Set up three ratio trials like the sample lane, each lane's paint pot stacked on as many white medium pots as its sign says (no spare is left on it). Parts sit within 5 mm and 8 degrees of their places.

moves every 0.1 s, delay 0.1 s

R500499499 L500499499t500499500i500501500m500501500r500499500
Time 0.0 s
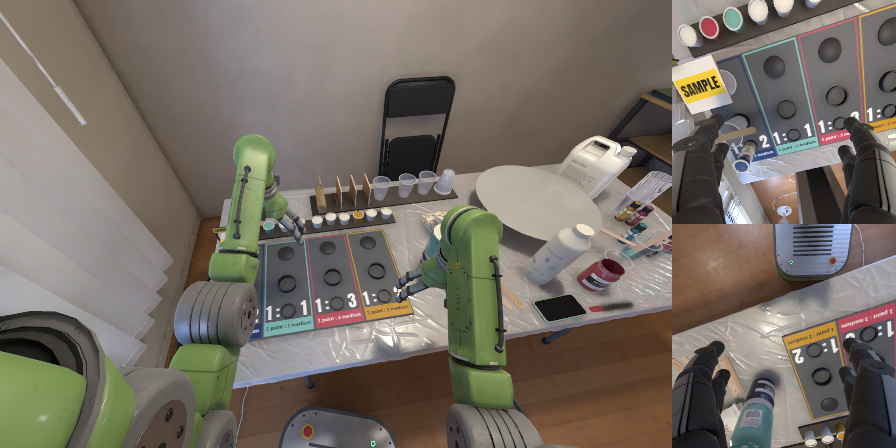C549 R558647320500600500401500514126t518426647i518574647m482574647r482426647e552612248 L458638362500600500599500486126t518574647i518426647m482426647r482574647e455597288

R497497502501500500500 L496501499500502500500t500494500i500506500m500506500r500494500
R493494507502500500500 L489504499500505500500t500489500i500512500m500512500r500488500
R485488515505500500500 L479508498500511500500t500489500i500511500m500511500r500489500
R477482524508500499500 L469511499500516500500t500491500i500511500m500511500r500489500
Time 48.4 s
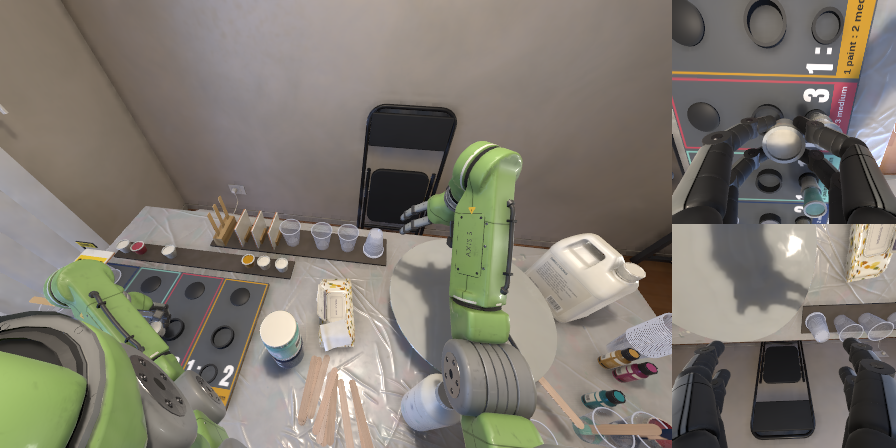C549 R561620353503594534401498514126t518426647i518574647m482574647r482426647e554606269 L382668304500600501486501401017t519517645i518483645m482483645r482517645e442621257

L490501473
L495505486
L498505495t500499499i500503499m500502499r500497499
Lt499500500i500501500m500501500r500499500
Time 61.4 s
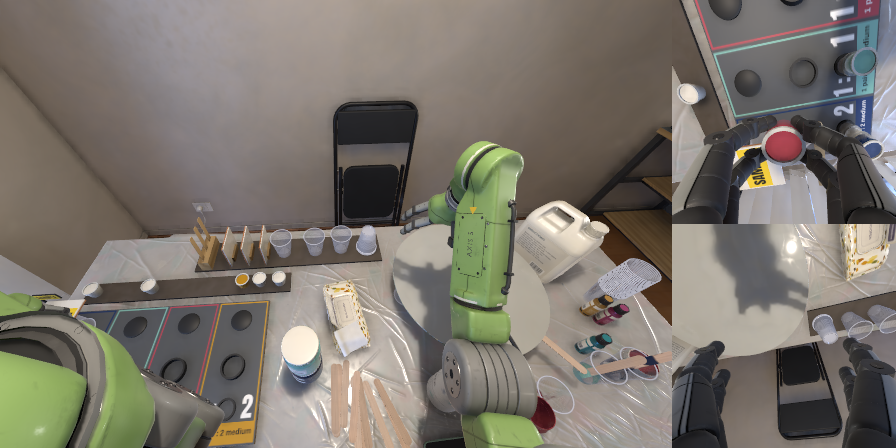C549 R561620353503594534401498514126t518426647i518574647m482574647r482426647e558606269 L338653298500600500486500401014t519514646i518484645m482483646r482516646e411606267

B507428531
L501499499 B507429531
B506432530
B506436528
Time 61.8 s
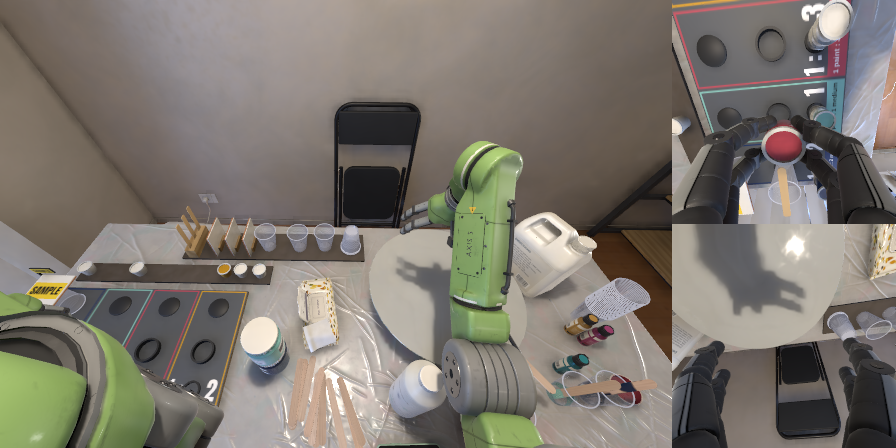C549 R561620353503594534401498514126t518426647i518574647m482574647r482426647e554606269 L337653298499600500486500401014t519514646i518484645m482483646r482516646e407606268

B505442525
B505449522
B504457519
B503465516
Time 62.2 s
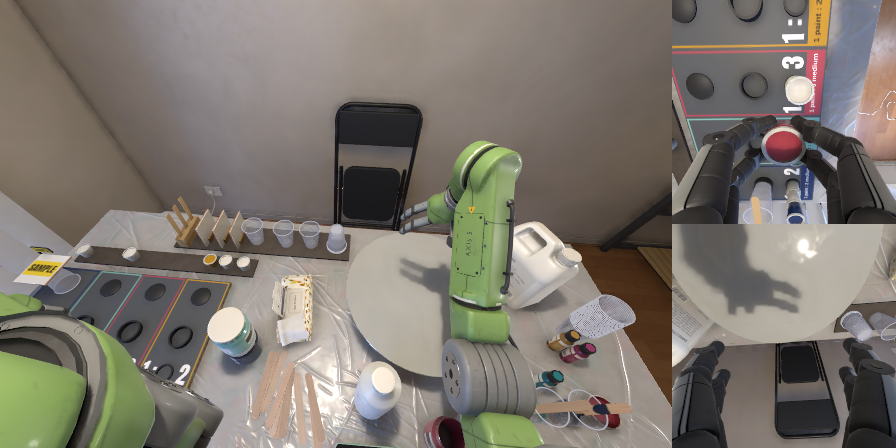C549 R560620353503594534401498514126t518426647i518574647m482574647r482426647e553606269 L337652298499600500486500401014t519514646i518484645m482483646r482516646e406606268

B501475511
B501486506
hold
L497501499500500499500
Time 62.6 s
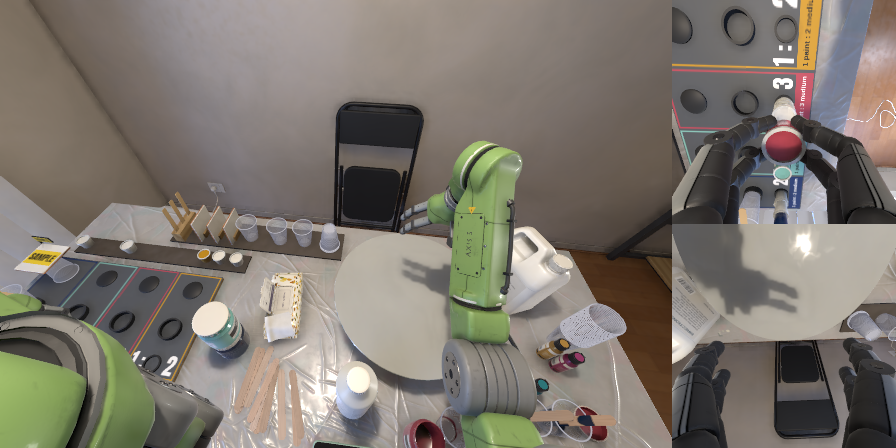C549 R560620353503594534401498514126t518426647i518574647m482574647r482426647e552605269 L337652298499600500486500401014t519514646i518484645m482483646r482516646e405606268

hold
hold
hold
hold
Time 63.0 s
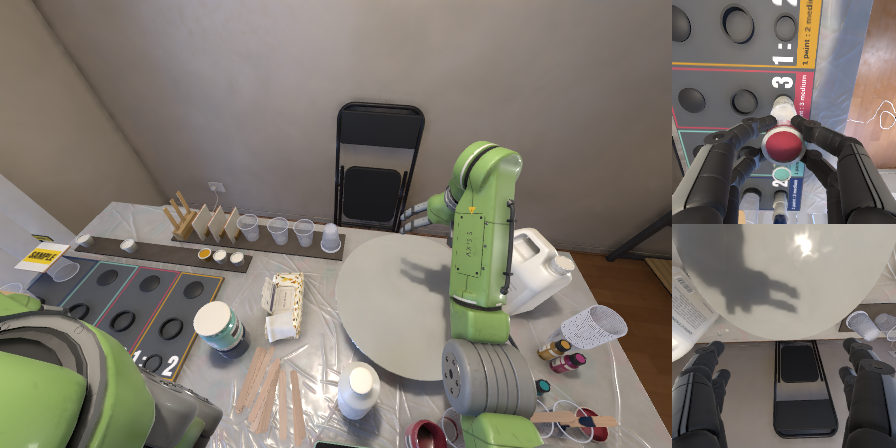C549 R561620353503594534401499514126t518426647i518574647m482574647r482426647e555606268 L338653297500600500486500401014t519514646i518484645m482483646r482516646e408606268

L503507499
L502516499
L502520499
L501517500
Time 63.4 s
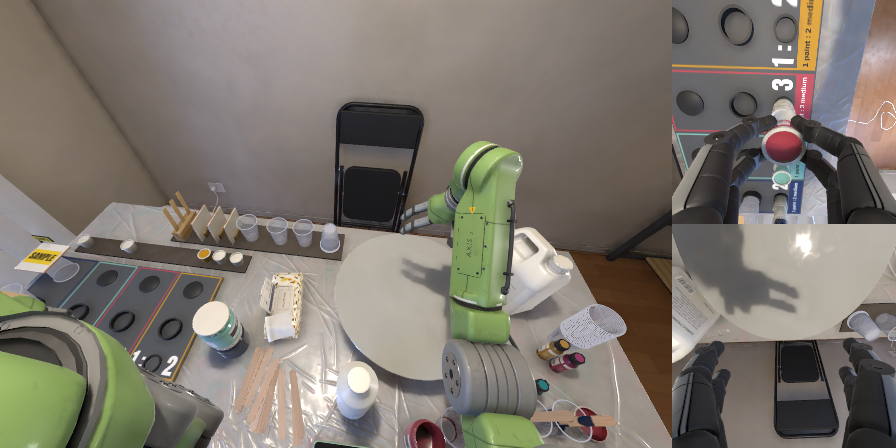C549 R561620353503594534401498514126t518426647i518574647m482574647r482426647e553606269 L337656298500600500486500401014t519514646i518484645m482483646r482516646e407608268

L501510499
hold
hold
hold
